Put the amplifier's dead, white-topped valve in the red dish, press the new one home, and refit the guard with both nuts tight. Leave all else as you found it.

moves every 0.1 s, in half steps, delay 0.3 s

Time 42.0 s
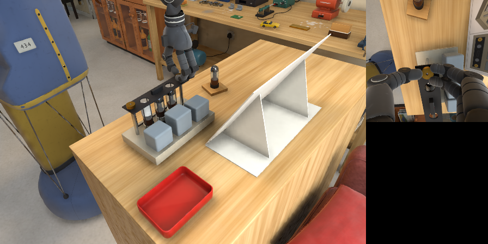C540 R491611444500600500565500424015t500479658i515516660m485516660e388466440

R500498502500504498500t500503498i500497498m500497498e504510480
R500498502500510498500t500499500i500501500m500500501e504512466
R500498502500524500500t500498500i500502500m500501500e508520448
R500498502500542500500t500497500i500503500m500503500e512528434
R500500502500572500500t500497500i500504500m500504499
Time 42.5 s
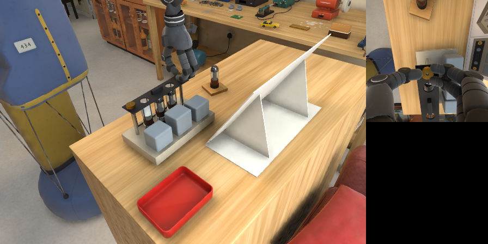C540 R491611444501600500563499422016t500478658i515516660m485516660e387466436

R498500504500596500500t500496500i500506500m500507499
R498498504500606500500m500505500
R500498504498606500500t500499500
R500498502498608500500t500502500
R500498504500606500500
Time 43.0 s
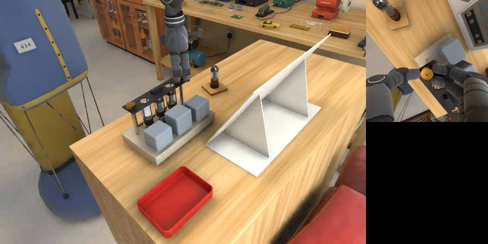C540 R491611444501600500496500400027t500473658i515522660m485523660e388473419

R500498502500608500500
R498500502500608500500
R500498504500604500500e516536466
R498498504500602502500
R500498504498602502500
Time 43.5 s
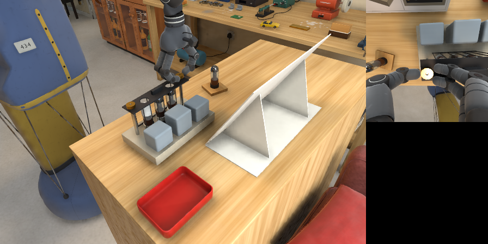C540 R491611444501600500413501451026t500475658i515524660m485524660e391483405

R500500502498602500500
R500500502498604500500e514538472
R498498502500602500500
R500496504500596500500e510524488
R500500504500588500500
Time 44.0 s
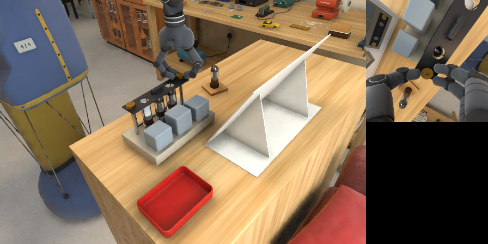C540 R491612444500600500410500544026t500475658i515524660m485524660e394492397

R500498504498584500500e510524488
R500498502500588500500
R500498502500594500500e514534482
R498500502500596500500
R498498504500598500500e514534486
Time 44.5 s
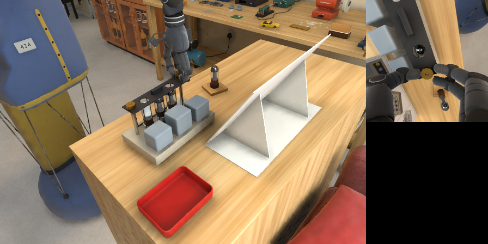C540 R491611444501600500477500597026t500475658i515524660m485524660e396499392

R500498504500600500500
R500498504500598500500
R500498502500596500500e512530490
R500500502500598500500
R498498504500596500500
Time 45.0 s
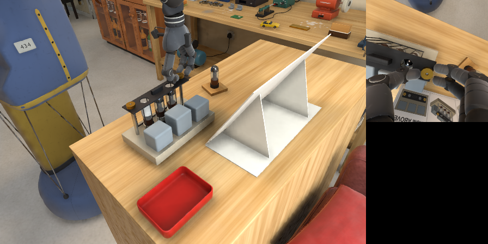C540 R491611444501600500564499577026t500475658i515524660m485524660e398508387

R498498504500592500500e510520496
R500498502498586500500e502490510
R500496504500558500500
R498496502500522500500
hold
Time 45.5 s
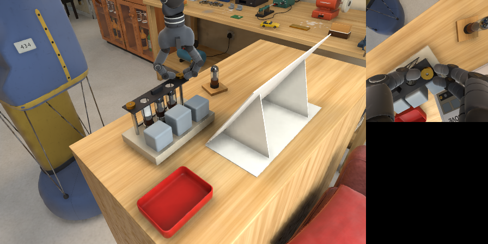C540 R491612444500600500600500500026t500475658i515524660m485524660e400511385

hold
Rt500503500i500497500m500497500
R500498504t500505500i500495500m500495500e500492508
R500500504i500495500m500495500e498484512
Rt500499500i500495500m500495500e500490508
